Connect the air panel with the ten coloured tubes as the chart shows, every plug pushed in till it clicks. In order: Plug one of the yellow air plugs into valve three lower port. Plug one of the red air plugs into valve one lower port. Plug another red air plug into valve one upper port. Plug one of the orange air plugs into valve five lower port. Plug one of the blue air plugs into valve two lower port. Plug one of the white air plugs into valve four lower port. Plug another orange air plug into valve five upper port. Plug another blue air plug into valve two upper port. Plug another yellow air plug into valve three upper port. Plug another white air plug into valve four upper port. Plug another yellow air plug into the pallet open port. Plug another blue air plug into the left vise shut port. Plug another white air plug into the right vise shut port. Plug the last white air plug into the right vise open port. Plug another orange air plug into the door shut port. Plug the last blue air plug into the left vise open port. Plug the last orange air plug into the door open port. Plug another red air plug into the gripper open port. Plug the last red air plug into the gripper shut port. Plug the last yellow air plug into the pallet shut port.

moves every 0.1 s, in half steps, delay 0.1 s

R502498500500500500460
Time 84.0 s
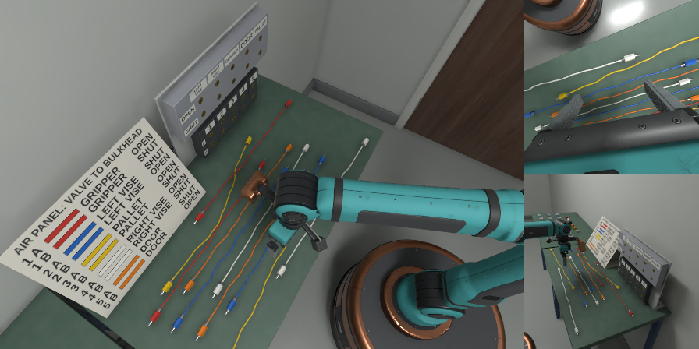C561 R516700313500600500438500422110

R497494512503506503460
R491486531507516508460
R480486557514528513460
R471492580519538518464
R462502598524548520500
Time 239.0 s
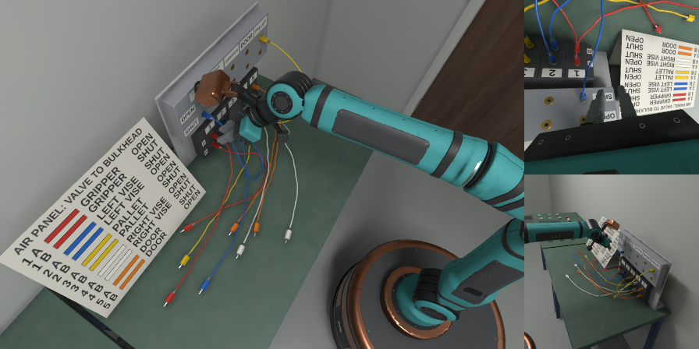C561 R475673366431572500502501400023

R537564404498428500500
R535568403498428500500
R535572403496428499500
R533576403496430499500
R534580401496430499500
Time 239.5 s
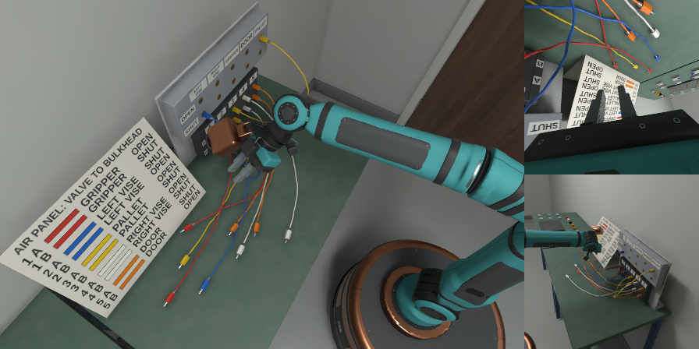C561 R483688344441572463554501416023

R530580400496432501500
R525580403496436501500
R520572408496444499500
R509560420497458497500
R502546435498472498500
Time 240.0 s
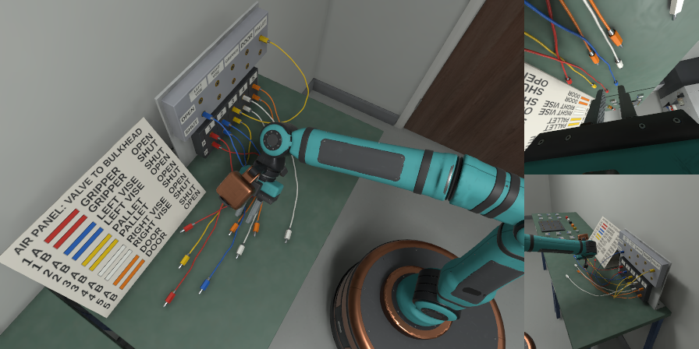C561 R488706323465571439587501451023

R498532453
R496518471498494500500
hold
R501502496
R502498498
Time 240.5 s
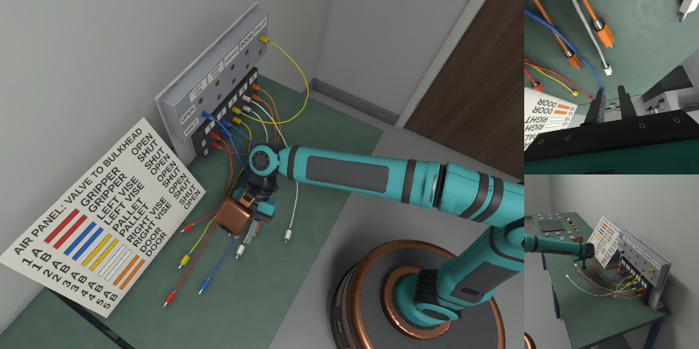C561 R487712314472571435591499459023

hold
hold
R497516493502498500500
R495534487
R493550484
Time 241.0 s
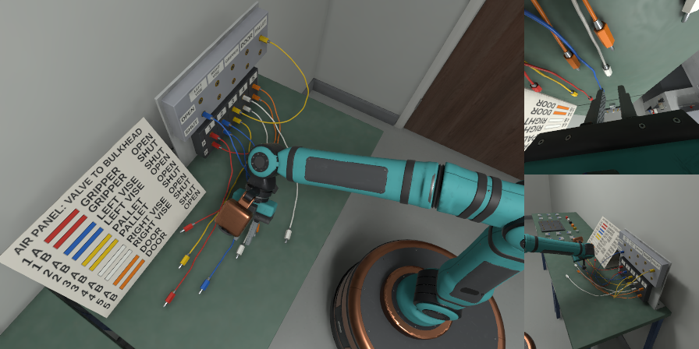C561 R487715313472571435592500460023

R495550485500498502500
R498542491
R499532496
R500518500
R502506500500500500477
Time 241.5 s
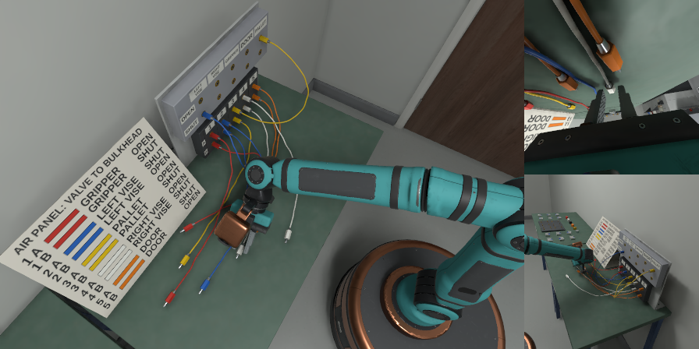C561 R486724311472571435592500461023

hold
hold
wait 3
R503472503500502500500
R506442511500506500500
R510412529502516500500
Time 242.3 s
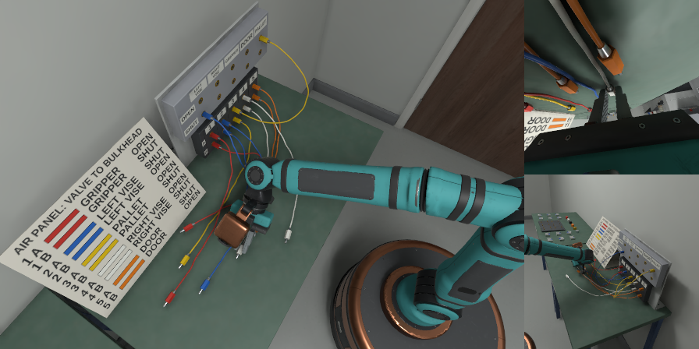C561 R486722311472571435592500460014

R516398548502526500500
R521392572500538500500
R526394589500548500500
R529398602502556500500
R532402609502562500500
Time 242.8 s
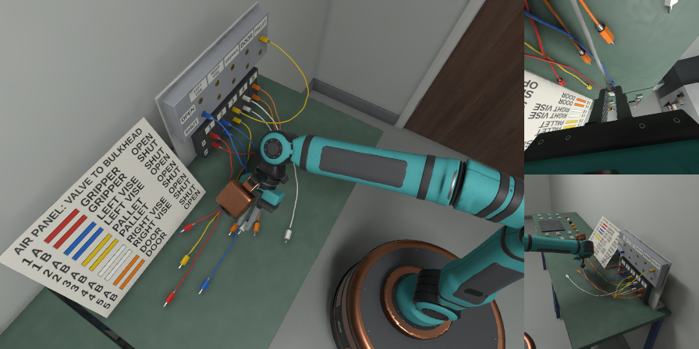C561 R490700326456571445578499437014

R530406615502564500500
R528412619502566500500
R525416622502568500500
R520422623504570501500
R514430624504570501500
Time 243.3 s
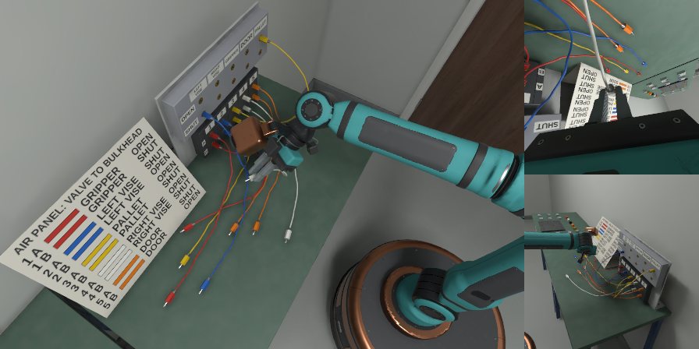C561 R496680353435572473537499407014

R506440622504570501500
R494458622502570500500
R482474619502568500500
R465494613502566500500
R453510604503562503500
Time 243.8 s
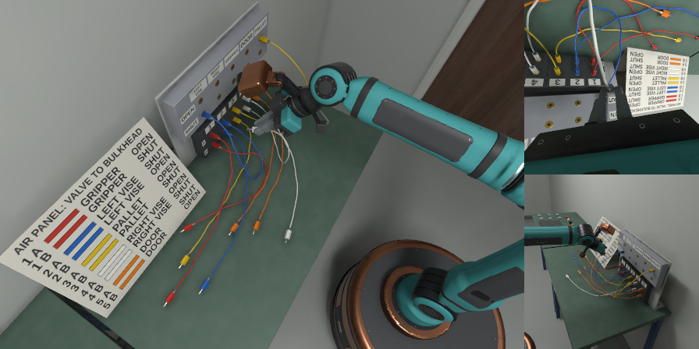C561 R495669381431572511484499401014

R443518592503554503500
R440522577504542501500
R444520560502530500500
R451518545502518500500
R463510529502510500500
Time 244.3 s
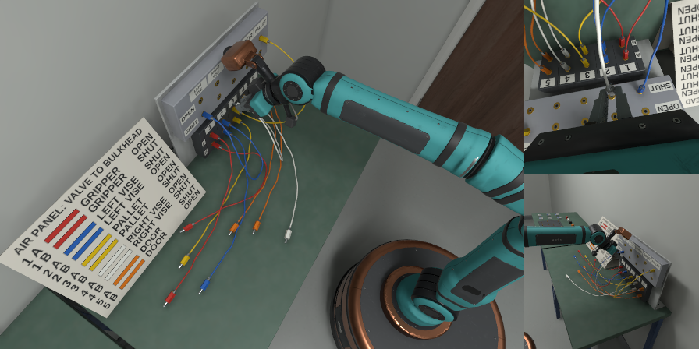C561 R483673399439571535451500413014

R473506519
hold
R495500503
hold
hold
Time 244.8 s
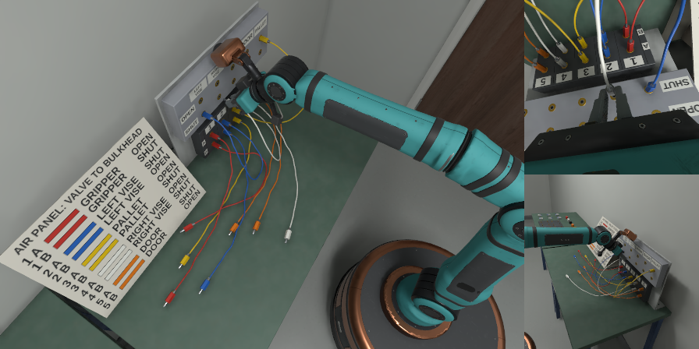C561 R478675403440571537448501414014

hold
R491498504500502502500
R482498508
R479500512
R483498511
R490498508
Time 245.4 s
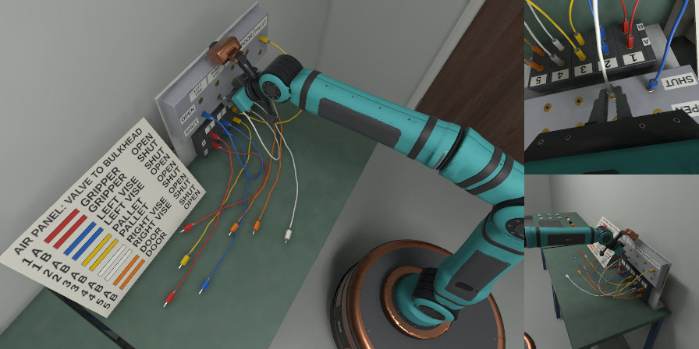C561 R475675405440571537447500415014

R493496505
hold
hold
R498498500
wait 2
R493498503
R489498506
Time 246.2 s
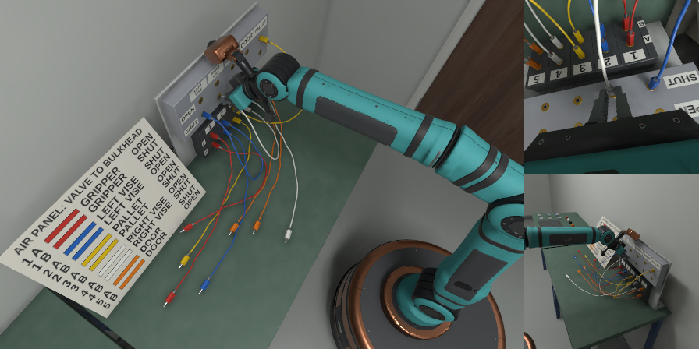C561 R474675405440571537447500415014

R484498509
R484498509
R481498510
R482498508
hold
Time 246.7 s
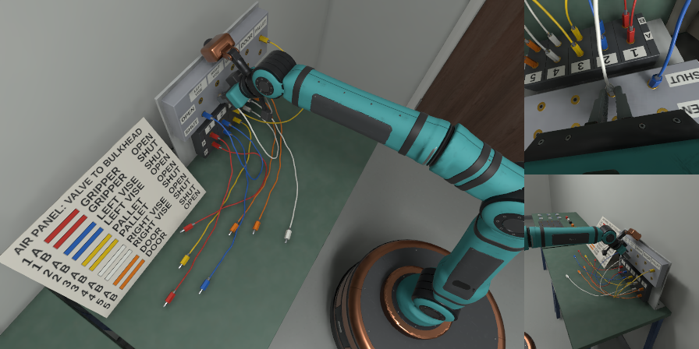C561 R472675407441572537447500415014

hold
R491498502
R498498500
hold
R498498500
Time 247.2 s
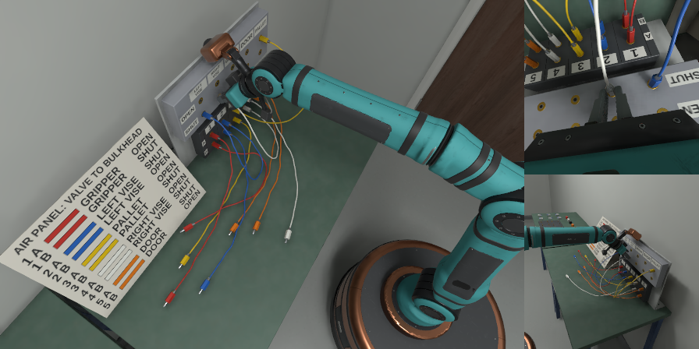C561 R472675407441571537447500415014

hold
hold
R502496498500500500500
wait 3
R502496498500500500510
R502496498500500500509
hold
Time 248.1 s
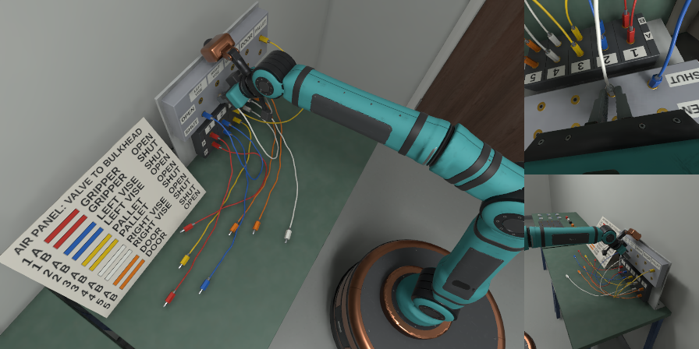C561 R472675407441572537447500415024

R502498498
R503494497500500502500
R508480493502500502500
R517468485502494502500
R536464467500480500500
R553472446498464498500
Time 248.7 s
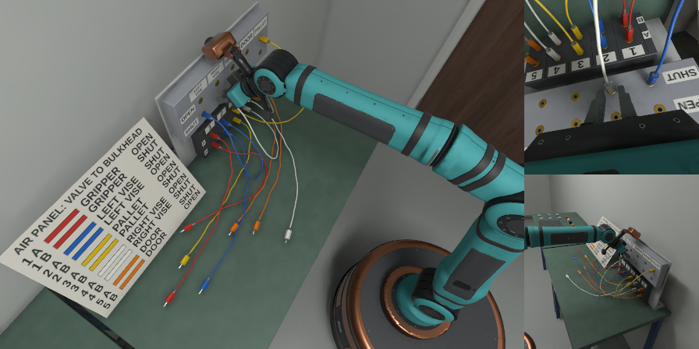C561 R474672405439571536449500414023

R567484428499450496500
R571500419499440496500
R572514413499434496500
R568524410499432496500
R567534410499430496500
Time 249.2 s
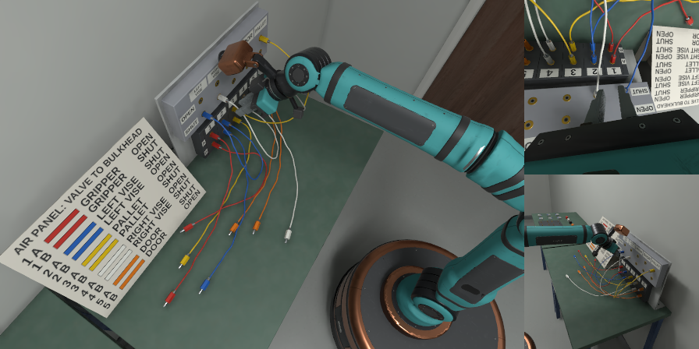C561 R488671388432573508489501401023

R563542409497430495500
R563550409497430495500
R561556409499430496500
R559560408499430496500
R559564408499432496500
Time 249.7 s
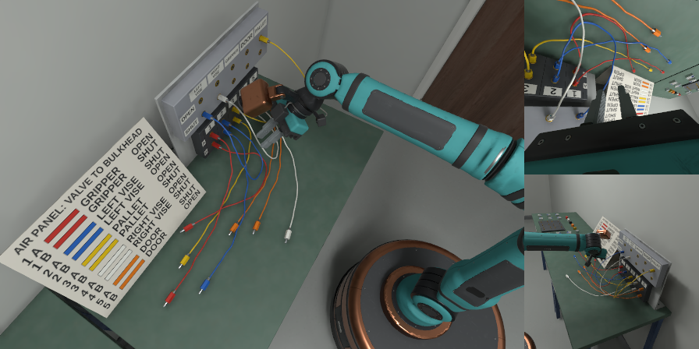C561 R502682367440575473542501409023

R557566408499432496500
R557568408498430498500
R555570406498430498500
R551570405498432498500
R547568406501438496500
